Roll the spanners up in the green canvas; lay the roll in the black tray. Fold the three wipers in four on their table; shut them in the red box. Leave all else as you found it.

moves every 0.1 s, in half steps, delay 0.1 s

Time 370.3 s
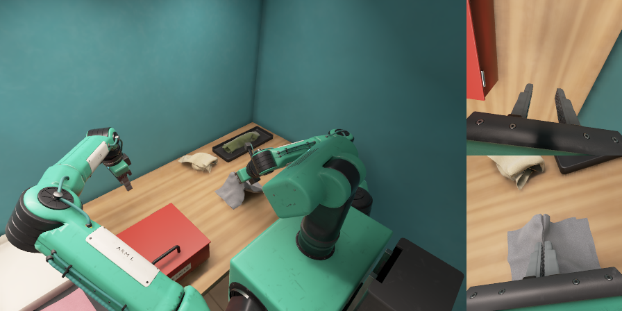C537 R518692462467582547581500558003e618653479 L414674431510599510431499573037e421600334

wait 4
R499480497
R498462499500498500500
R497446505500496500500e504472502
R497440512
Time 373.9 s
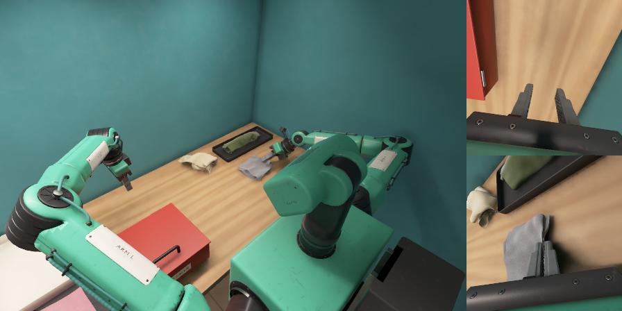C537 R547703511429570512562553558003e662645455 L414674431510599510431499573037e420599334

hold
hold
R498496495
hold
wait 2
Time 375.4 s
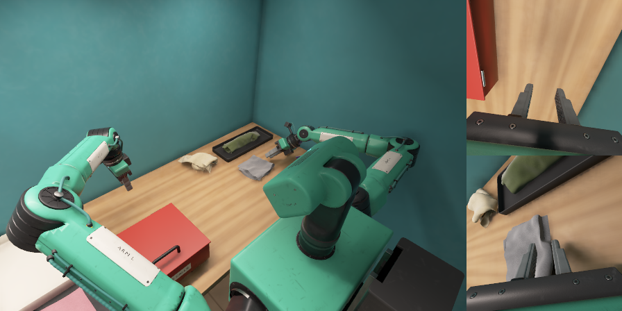C537 R555695513433573512563548561025e666643452 L414673431510599510431499573037e421600334

R493442492507484468504
R480448486506484470500
R474456481506486474500
R472468480505490480500
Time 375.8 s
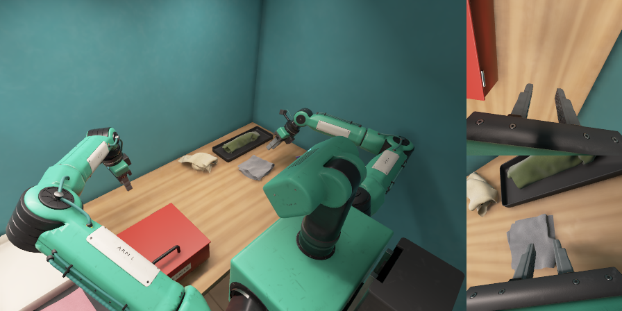C537 R553684512449586509564531570029e658646459 L414674431510599510431499573037e421600334

R475478483503494486500e464502529 Le500504504
R483488489
R494494495501498498500
hold
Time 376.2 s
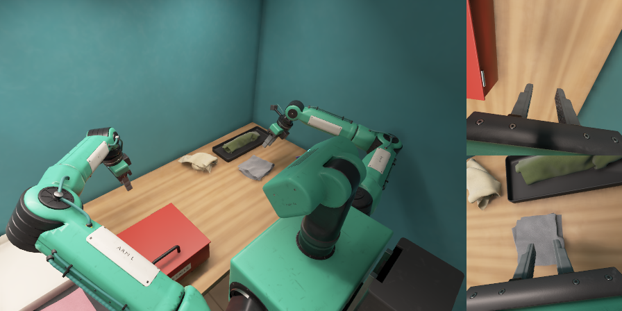C537 R549680509456589509564524573029e654646462 L414674431510599510431499573037e421600334

hold
R480498490500502496500
R457500483499502493503
R430502475501502489500
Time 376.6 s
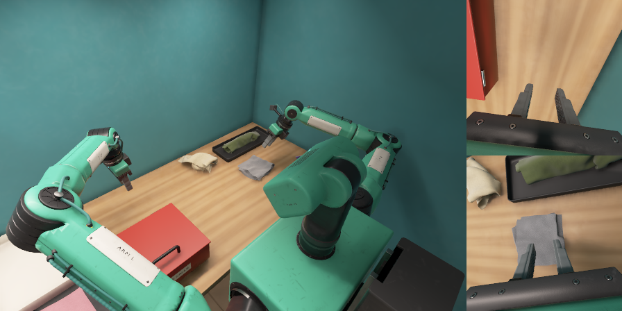C537 R546680508458590509565523573029e650647465 L414673431510599510431499573037e421600334

R415502469501502485500
R407502468502502483500
R407502468502504483500e389502548
R408502466501504485500e388500541
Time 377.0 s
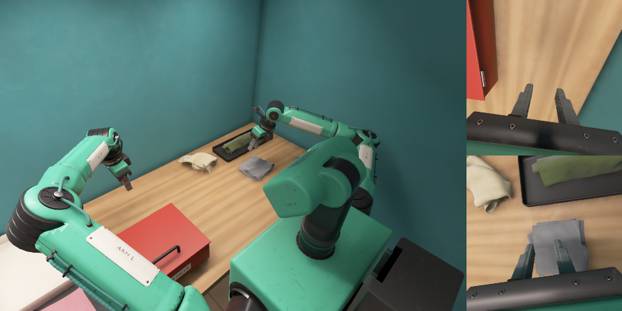C537 R528682503469594510568515572032e630648476 L414674431510599510431499573037e420599334

R408502466501504485503e385496535
R408504466500504482500
R409500467500502482500
R417502468500502487500
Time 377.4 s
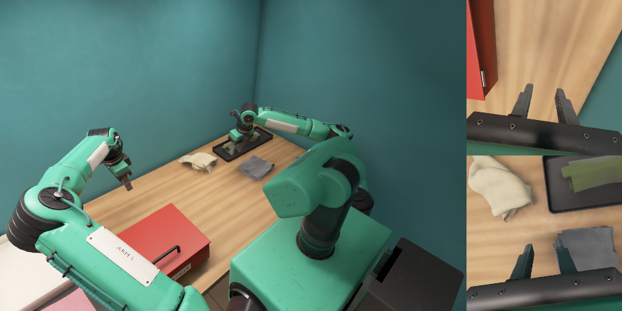C537 R508683497481598510571507570035e605647482 L414674431510599510431499573037e421600334

R428502474501502489500
R448500479502502492500
R463498484501502494500
R482498491
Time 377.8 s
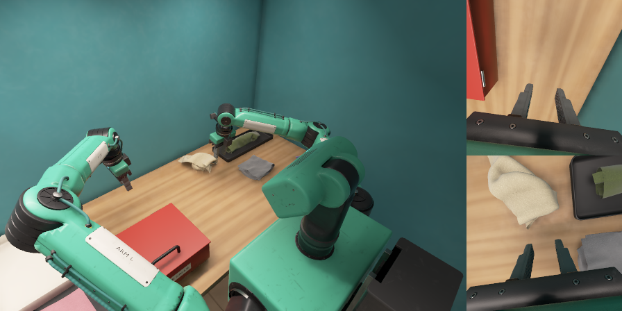C537 R494683492489599510573501569035e589647483 L414674431510599510431499573037e421600333

hold
hold
hold
hold
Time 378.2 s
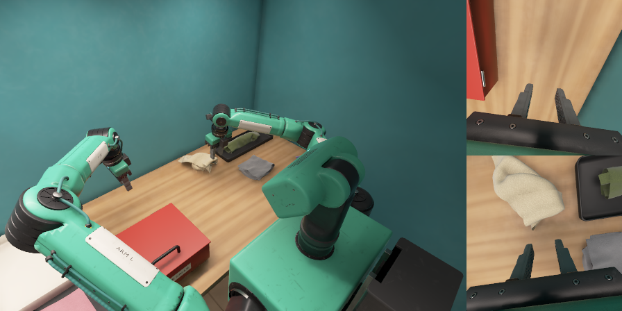C537 R492683492490599510573500569035e589647483 L414674431510599510431499573037e421600333

hold
R501498498
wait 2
R496500494505504503500
R490504488510508507500
R483514485516512512500
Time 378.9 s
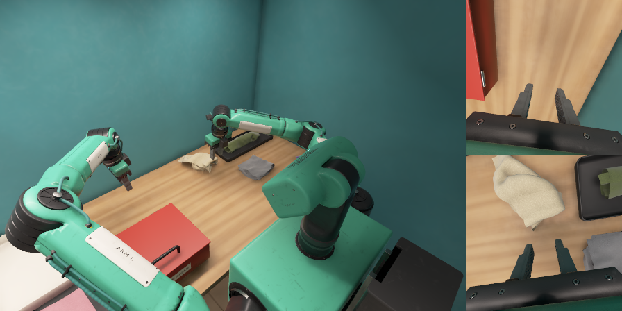C537 R491684491488598514575500566035e589647483 L414674431510599510431499573037e421600333

R480522486523514516497e504508500
R483532489525516517500
R487540491524516519497
R491548496524518519500
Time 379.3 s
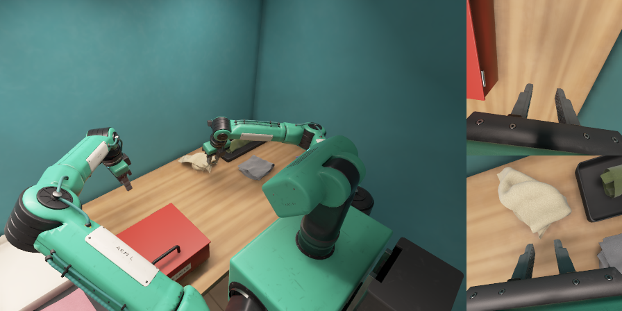C537 R487691489479592533582498557031e590650483 L414674431510599510431499573037e421599334

R493548501522516518500
R493550505516510512500
R491550509510506507500
R492542512505504504500
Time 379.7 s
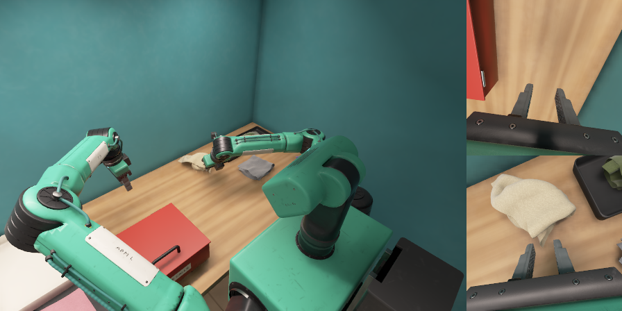C537 R485702490475585546587499549031e590657482 L414674431510599510431499573037e421599334

R494534513
R496516507
hold
R501498498
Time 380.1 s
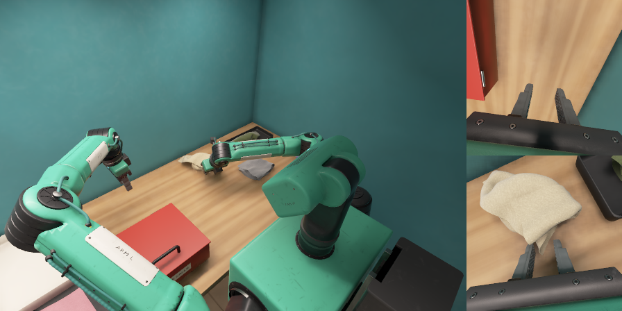C537 R484707492474585546587500549031e590659482 L414673431510599510431499573037e421599334

R501498498
R501498498500500500494
hold
R501496498
R501496498500500500494
Re497496501
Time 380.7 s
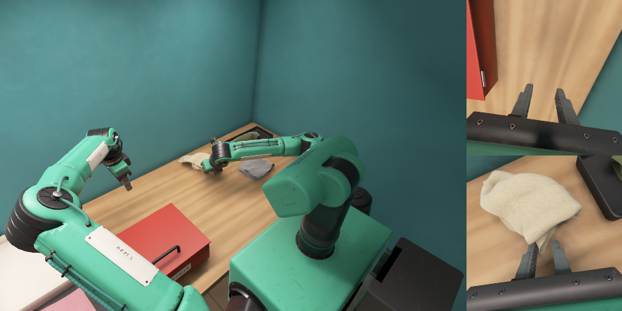C537 R484707492474585546587500549019e590659482 L414674431510599510431499573037e421599334

hold
hold
hold
R501498498500500500494
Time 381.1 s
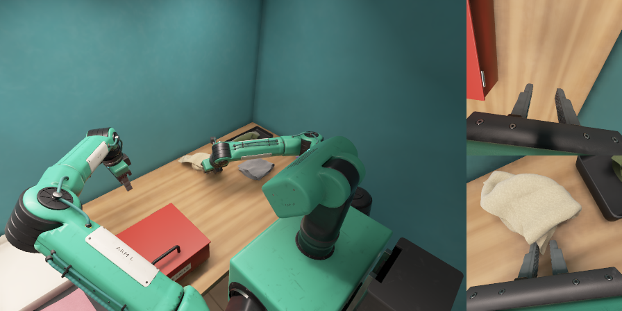C537 R484707492474585546587500549019e590658482 L414674431510599510431499573037e421600334

hold
R501500498500500500496
hold
R501498498500500500497
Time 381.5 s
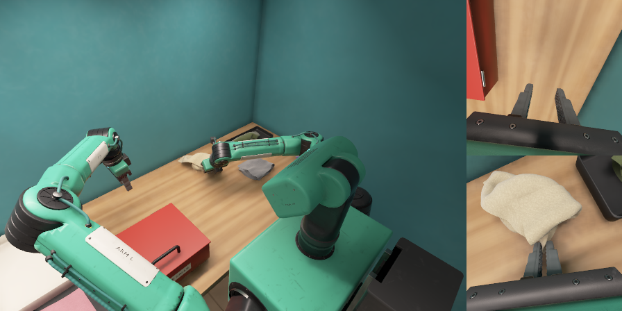C537 R484707492474585546587500549008e590658482 L414674431510599510431499573037e421600334

hold
R501498498500500500505
hold
R501498498502500501497
